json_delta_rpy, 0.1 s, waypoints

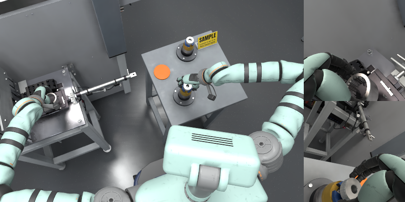R 438 -175 120, 0 -2 -100, 62 79 -2, 41, tips 13 12 104, 18 66 106, 4 66 105. L 567 374 153, 1 -16 -99, -100 -2 0, 43, tips 13 -9 105, 18 -65 105, 3 -65 105. Base. Camera 108 121 1155, 30 -12 -95, -34 -94 1

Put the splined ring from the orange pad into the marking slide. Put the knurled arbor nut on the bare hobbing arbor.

{"right": {"position": {"x": 1.9, "y": -0.7, "z": 2.0}, "rotation": {"roll": 0.7, "pitch": 0.1, "yaw": 47.3}, "grip": 0.50, "thumb": {"thumb_x": -0.9, "thumb_y": 0.1, "thumb_z": 0.0}, "index": {"index_x": 0.0, "index_y": 0.3, "index_z": 0.0}, "middle": {"middle_x": 0.1, "middle_y": -0.4, "middle_z": 0.1}}, "left": {"position": {"x": 0.5, "y": 0.6, "z": 1.2}, "grip": 0.36, "thumb": {"thumb_x": 0.8, "thumb_y": -20.9, "thumb_z": -3.0}, "index": {"index_x": -1.3, "index_y": 12.3, "index_z": -2.0}, "middle": {"middle_x": 0.5, "middle_y": 8.8, "middle_z": -2.5}}, "base": {"forward": 0.8, "left": -0.2, "turn_left": -0.1}}
